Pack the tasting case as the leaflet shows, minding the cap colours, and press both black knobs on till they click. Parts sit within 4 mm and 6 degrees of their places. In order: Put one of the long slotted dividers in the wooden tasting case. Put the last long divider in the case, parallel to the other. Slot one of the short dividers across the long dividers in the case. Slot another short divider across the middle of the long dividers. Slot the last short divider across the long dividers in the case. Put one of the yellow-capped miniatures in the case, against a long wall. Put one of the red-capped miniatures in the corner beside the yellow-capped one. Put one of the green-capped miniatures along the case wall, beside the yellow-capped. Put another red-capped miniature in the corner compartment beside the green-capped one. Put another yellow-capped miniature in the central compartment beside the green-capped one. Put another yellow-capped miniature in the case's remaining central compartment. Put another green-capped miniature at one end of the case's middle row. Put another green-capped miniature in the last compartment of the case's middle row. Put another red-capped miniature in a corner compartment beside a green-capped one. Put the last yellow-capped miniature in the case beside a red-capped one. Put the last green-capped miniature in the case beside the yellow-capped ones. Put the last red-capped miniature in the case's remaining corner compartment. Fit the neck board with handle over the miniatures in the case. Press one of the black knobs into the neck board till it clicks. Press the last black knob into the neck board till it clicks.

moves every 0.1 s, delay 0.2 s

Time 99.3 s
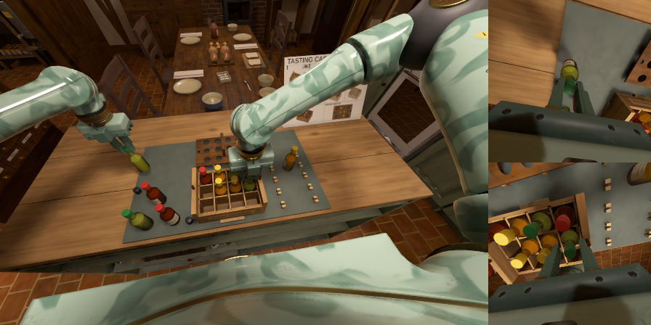C555 R501612315501600501599498517034e562520318 L402599334500600500599500517020e373544268

R506475503 L533457485
R512474508 L540463482500500500500
R524483517 L545471480
R535494526500500500500 L549479479
R541499531 L551488479
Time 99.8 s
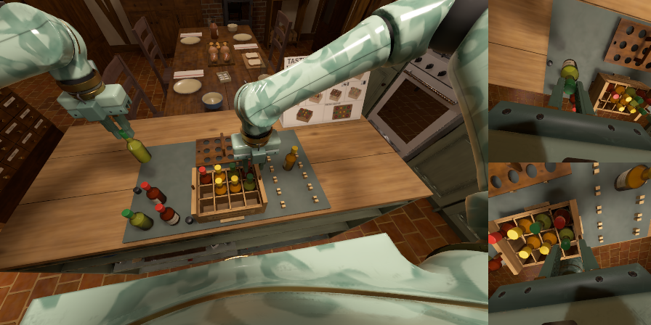C555 R508600321501600501599499517034e571514316 L423577325500600501599500517020e375531271

R543500532 L553494478
R542501531501500500500 L553497476
R542503531 L553499475
R539505529 L551499477
R534506525500500500500 L548501479e528494521
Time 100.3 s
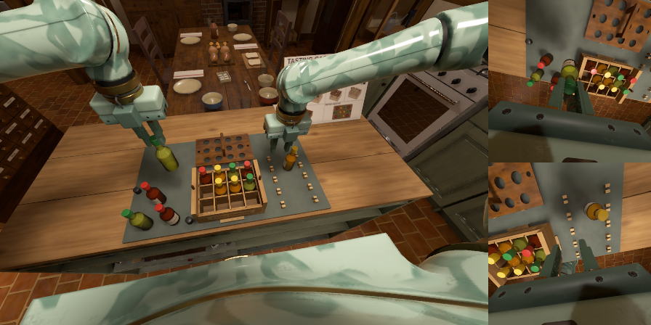C555 R529601336500600501599499517034e590519310 L448575314500600500599500517020e385524280

R523507517 L538509483
R513507510 L525520488
R505504504 L511532493
L503540497
L500533499
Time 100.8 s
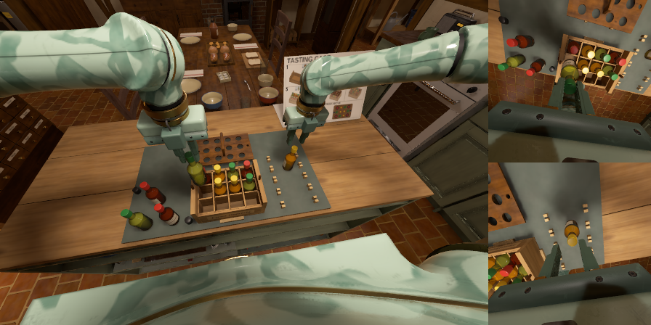C555 R540604344500600501599500517034e596523307 L465583307500600500599500517020e395526288

L500521499
L500509499
L500503499
hold
hold
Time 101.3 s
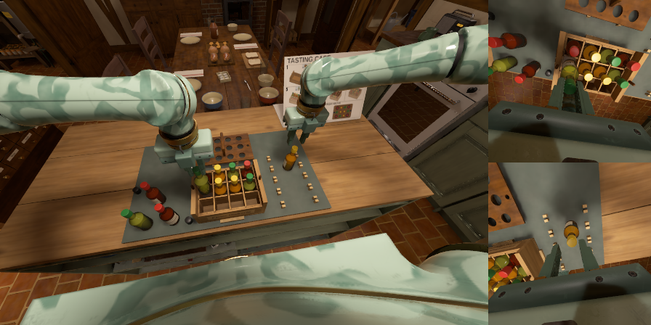C555 R540604344501600501599499517034e597523307 L465594307500600500599500517020e395533289

L500501499
L500503499
L500505499e500508500
L500508499
L500515499
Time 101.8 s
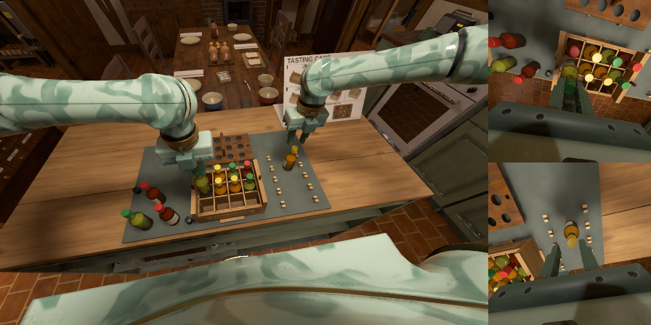C555 R540604344501600501599499517034e597523308 L465596307500600500599500517020e395535289

L500521500
R500499500 L500525500
L500526499
L500523499
L500516499
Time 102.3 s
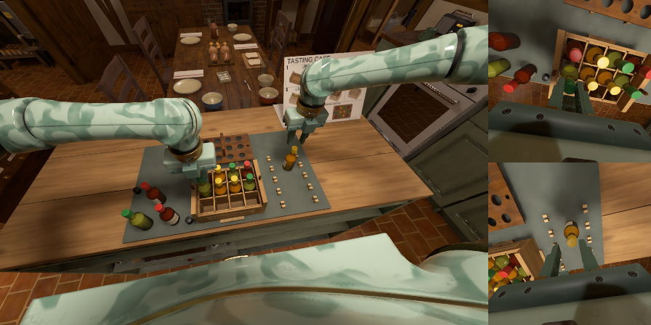C555 R540604344501600501599499517034e596523308 L465608307500600500599500517020e396544289

L500507499
L500501499
hold
hold
hold
L500500499500500500514
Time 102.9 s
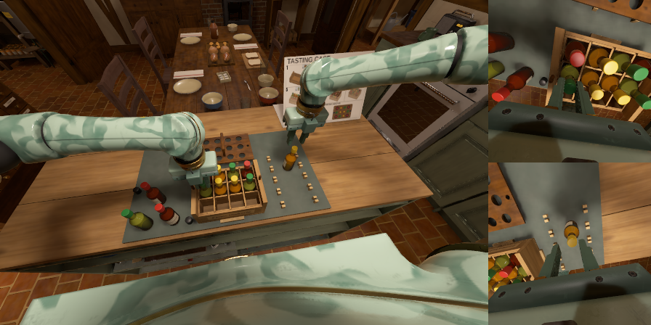C555 R540604344501600501599499517034e596523308 L465612307500600500599500517020e396547289

hold
hold
hold
L500498500
L500491500
L499484500
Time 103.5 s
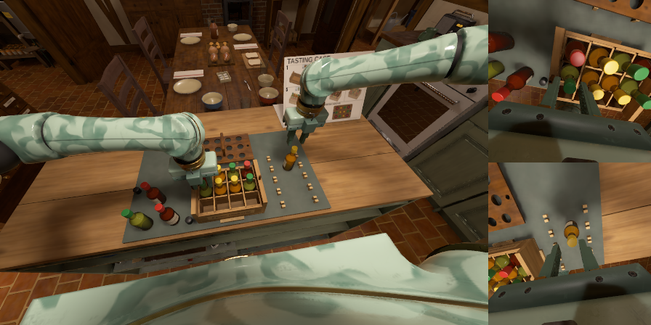C555 R540604344501600501599499517034e596523308 L465612307500600500599500517034e396547289

L494480500
L487480499
L472486499e476494484
L459494499e467501475
L451498499
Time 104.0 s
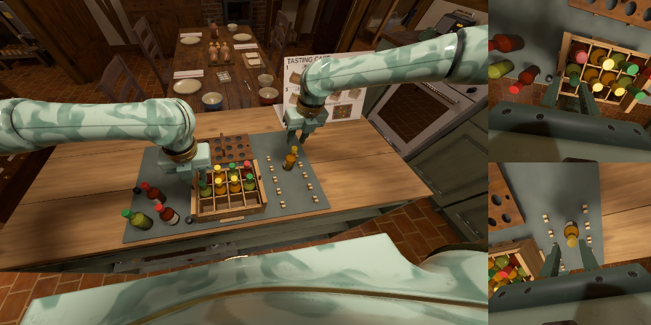C555 R540604344500600501599499517034e596523308 L458603307500600500599500517034e390541285

L450499499
L451500499
L452500499
L456501499
L463501499
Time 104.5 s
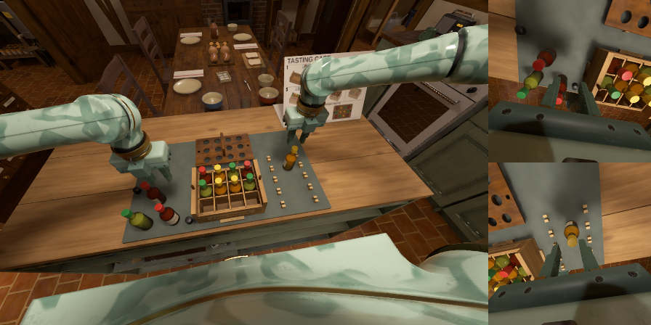C555 R540604344500600501599499517034e597523307 L432602306501600500599499517034e372541266

L476504499
L488506499
L496504500
L499501500
hold
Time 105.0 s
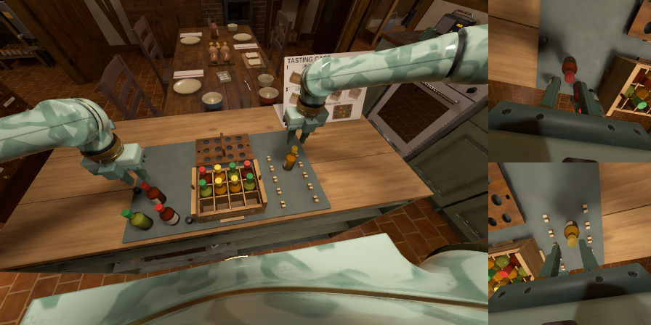C555 R540604344501600501599499517034e597523307 L421604306501600500599499517034e367542258

hold
L500505500
L501512500
L501517499
L501519499
L500515499
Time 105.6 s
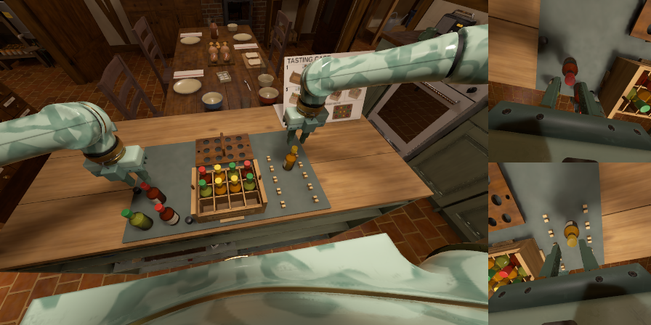C555 R540604344501600501599499517034e597523307 L421608306500600500599500517034e367545258

L500509499
hold
hold
hold
L500500500500500500466
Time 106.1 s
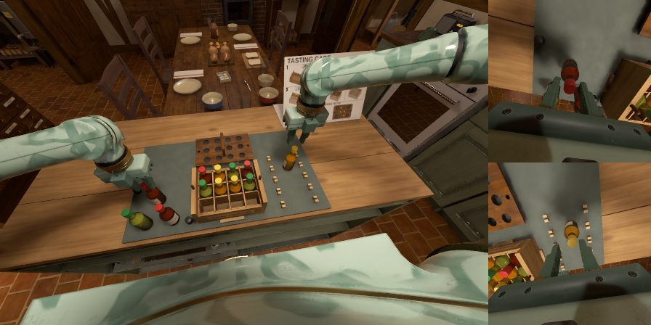C555 R540604344501600501599499517034e597523308 L421614306500600500599500517034e368547258

hold
hold
hold
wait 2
L501490500
L502477500
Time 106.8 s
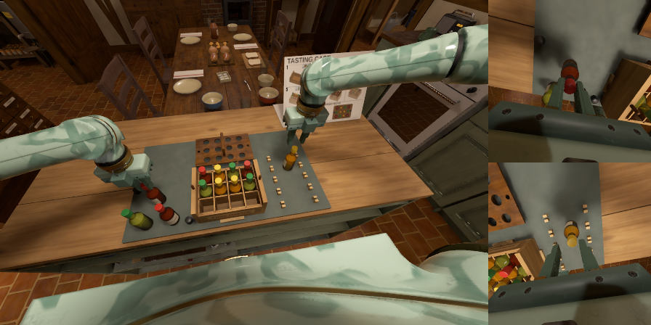C555 R540604344501600501599499517034e597523308 L421614306500600500599500517020e368547259

L506462500
L513452499
L522450499
L530452498
L537459498
